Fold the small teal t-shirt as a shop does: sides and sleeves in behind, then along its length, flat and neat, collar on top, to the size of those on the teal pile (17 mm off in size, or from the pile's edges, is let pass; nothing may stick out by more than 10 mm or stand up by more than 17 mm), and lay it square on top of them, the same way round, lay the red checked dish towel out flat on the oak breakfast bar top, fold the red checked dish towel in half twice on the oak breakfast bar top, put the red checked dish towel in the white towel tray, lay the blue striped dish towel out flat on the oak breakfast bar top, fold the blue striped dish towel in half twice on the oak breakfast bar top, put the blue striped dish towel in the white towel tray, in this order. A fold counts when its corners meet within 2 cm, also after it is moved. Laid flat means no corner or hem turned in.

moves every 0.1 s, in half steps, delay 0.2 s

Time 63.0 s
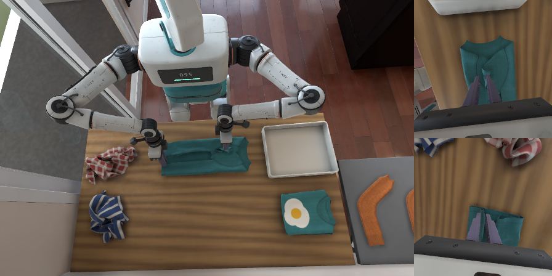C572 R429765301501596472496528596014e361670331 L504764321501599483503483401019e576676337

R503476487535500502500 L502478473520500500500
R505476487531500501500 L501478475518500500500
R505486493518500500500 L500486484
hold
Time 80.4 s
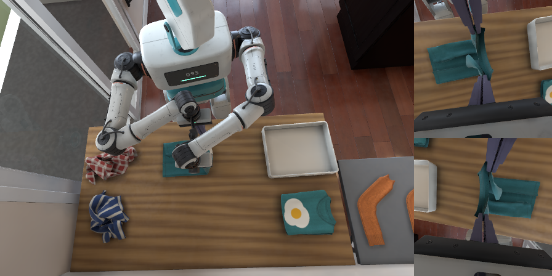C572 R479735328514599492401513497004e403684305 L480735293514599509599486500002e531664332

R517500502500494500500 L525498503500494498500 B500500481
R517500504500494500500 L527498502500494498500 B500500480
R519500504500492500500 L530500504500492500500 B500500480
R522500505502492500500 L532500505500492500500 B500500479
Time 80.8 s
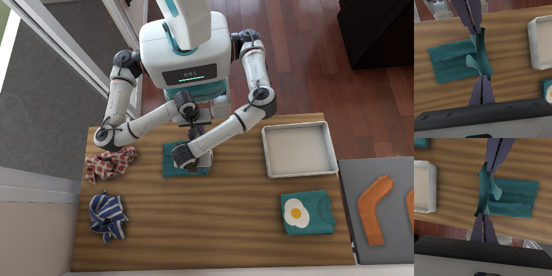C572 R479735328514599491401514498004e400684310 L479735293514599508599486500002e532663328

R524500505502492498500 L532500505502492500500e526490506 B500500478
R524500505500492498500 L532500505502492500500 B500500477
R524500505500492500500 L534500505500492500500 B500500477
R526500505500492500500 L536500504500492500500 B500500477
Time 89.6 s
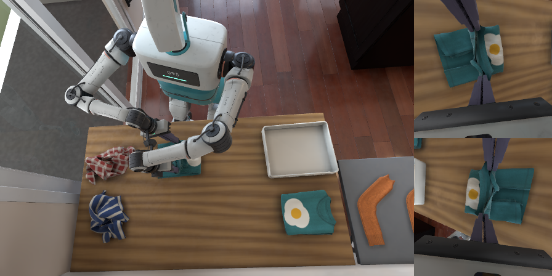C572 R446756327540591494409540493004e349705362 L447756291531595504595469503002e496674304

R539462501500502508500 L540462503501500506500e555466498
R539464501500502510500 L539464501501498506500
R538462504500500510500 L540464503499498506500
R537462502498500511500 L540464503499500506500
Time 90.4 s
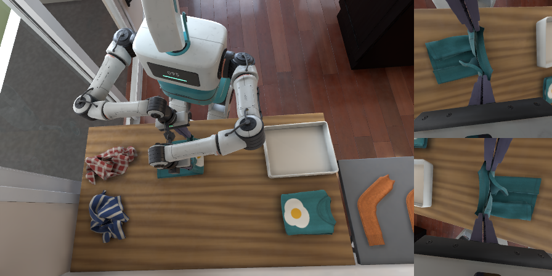C572 R463739328525596492403525494004e371691342 L465739292522597504597478503002e521662303

R535464502498500509500 L538466504501500506500
R523478503499500506500 L523478501501500504500
hold
hold
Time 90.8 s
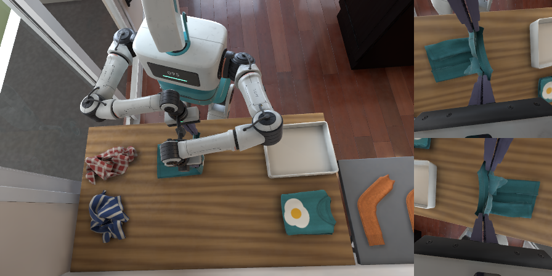C572 R471731329518598492402518494004e384683338 L473732293517598504598483503002e533658306

hold
hold
hold
L500500500
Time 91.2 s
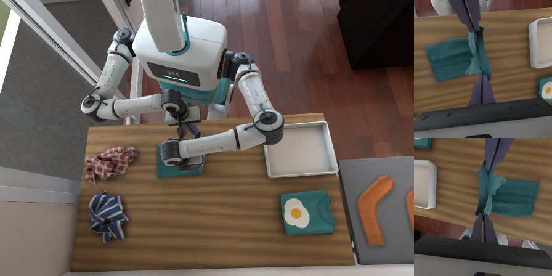C572 R471731329518598492402517494004e386682337 L473731293517598504598483503002e534658306

hold
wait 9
R487500499 L487502499
R473502498 L473502498
R467502497 L467502497
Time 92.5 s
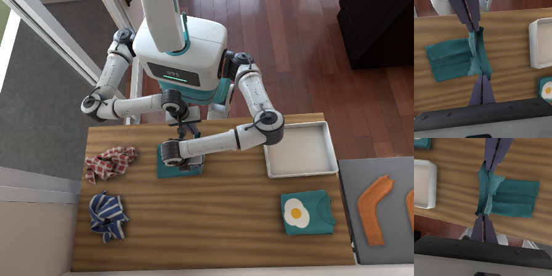C572 R471731329518598492402517494004e386682337 L473731293517598504598483503002e534658306

R467504497 L467504497
R469516499502500498500 L469514497
R469526497501500494500 L469526497
R467532497501500494500 L467532497
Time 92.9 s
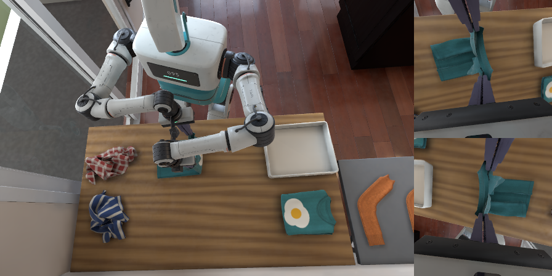C572 R463733328519598492402519494004e377684340 L465733292517598504598482503002e526659305

R467532497501500494500 L467532497
R467532497500500492500 L468532495
R467532497500498492500 L468532495500500500500
R467532497501498494500 L467532497
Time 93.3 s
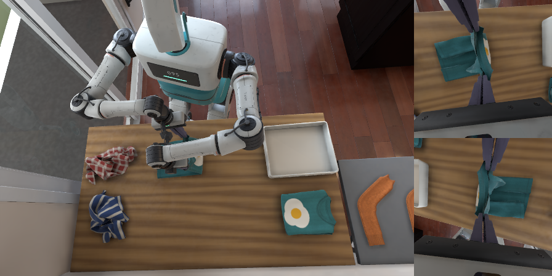C572 R456739328524597492403524494004e369689343 L458739292518598505598482503002e520662303

R467532497501500494500 L467532497
R467532499500500492500 L467532497498500498500
R467530499500500492500 L467532497
R467530497500500492500 L467530497
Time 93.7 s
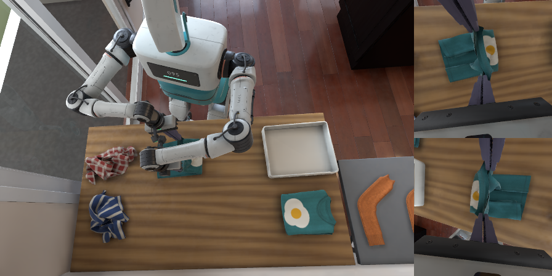C572 R448747327531595493405530494004e356698352 L450747291519598505598481503002e510667302

R467532497501500494500 L469530497
R467532497503500493500 L469532497500500500500
R467532497500498492500 L467532497
R467532497500498492500 L466532495
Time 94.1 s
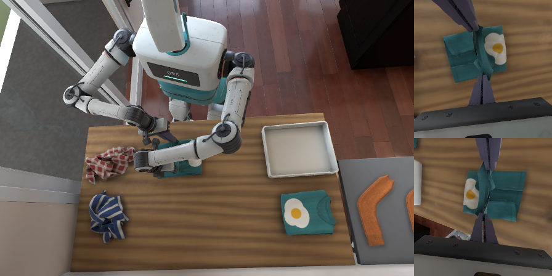C572 R442754327535593493407535494004e350702359 L444753291519598504598481503002e504670303

R467530499500500492500 L467532497
R469530497500500492500 L467530497500500500500
R470530496501500494500 L470528496
R481518498501500496500 L483518498
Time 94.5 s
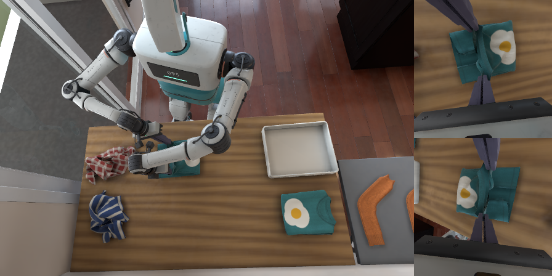C572 R434761326542591493409541493004e343706369 L436761290520598505598480503002e495676304

R494506501 L494506499498500500500
hold
hold
hold
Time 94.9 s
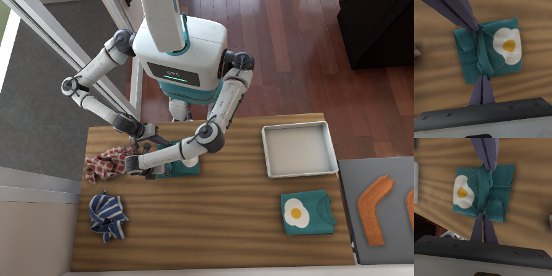C572 R431764326544589494410544493004e340708374 L433764290520598504598480503002e490679306

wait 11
R494508499 L496508499
R490516500 L491516498
R488518501 L487520497
R487518499 L487520497
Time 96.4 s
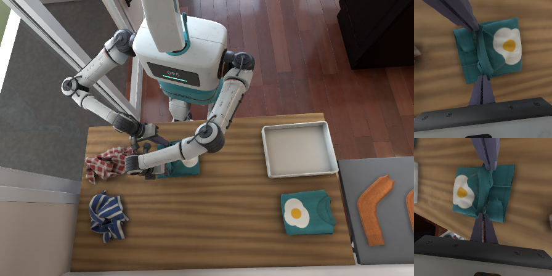C572 R430764326544590494410544493004e340708374 L433764290520598504598480503002e490680306

R487518499 L487518497
R490516500500500500510 L489518496500500500510
R494510501500500500504 L491510498500500500505
R496504501500500500507 L496502499498500502507
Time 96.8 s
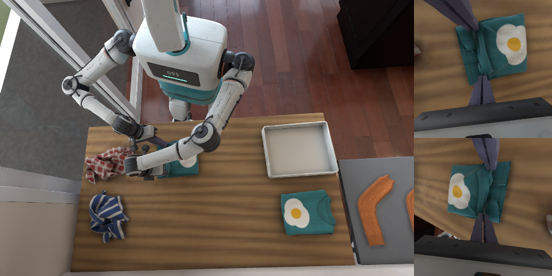C572 R427769326544589494410544493004e339710377 L430769289520598505598480503002e485684308

L498500500499500504500
R498498500500500500509
R498498498 L498500498501500504509
R496498499 L496498499501500504500
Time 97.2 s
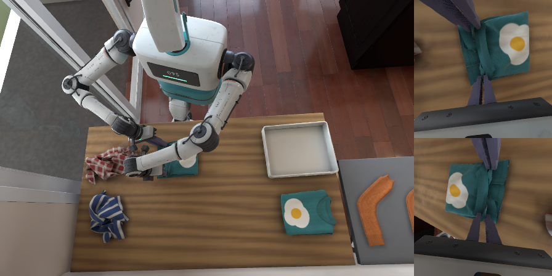C572 R427770326544589494410544493014e339710378 L429770289519598504598481503005e485684307

R485498499501500504500 L487498499500500508500
R475498499500500508500 L479498498499500513500
R473498498500500508500 L475498499499498513500
R471500498500502510500 L475498499499498513500
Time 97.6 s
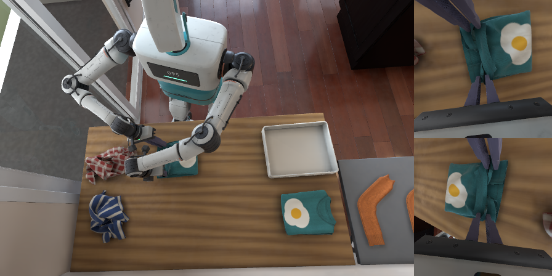C572 R425769326543590494410543493016e338709378 L427770289515599505599485503014e487684307

R471500498498502511500 L475500499499500515500
R471498500498500509500 L475500497499500515500
R471498498500500508500 L475500497499500515500
R473498498500500510500 L477496499499500513500
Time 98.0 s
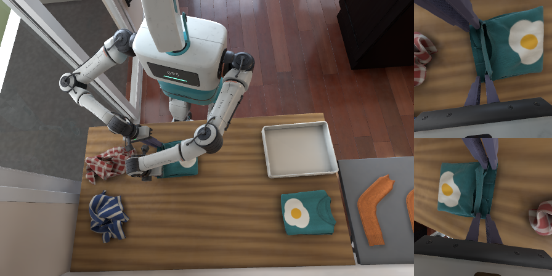C572 R419769325537593493407536493016e337707379 L422769289505600504600495504014e489684306

R484488500499502515500 L490486500500500510500
R498474500500502518500 L498474500500500508500
R504468499500502520500 L504466499499500506500
R504468499500502518500 L504466499501500506500
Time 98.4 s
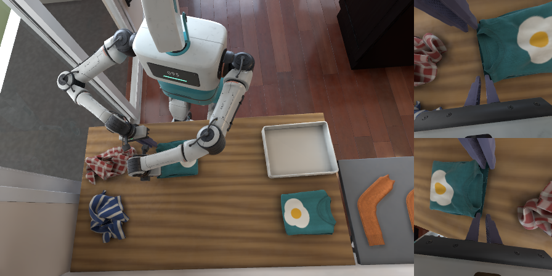C572 R413768325529595492404528494016e337705379 L418768289495600503600504504014e492683305

R504470501498502519500 L504468501501500506500
R504472501498502519500 L504470501499500504500e516478497
R502482500 L504482499e510482500
R500494500501500504500
